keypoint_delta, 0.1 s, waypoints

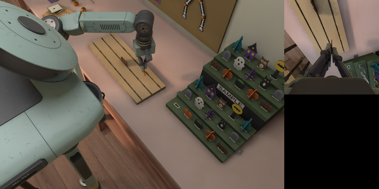R 11 866 750, 0 100 0, 97 0 26, 2. Base. Camera 1800, 0 83 56, 100 -1 0

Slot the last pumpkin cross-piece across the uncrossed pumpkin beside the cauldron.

R541496458505499506498499495 B500500500
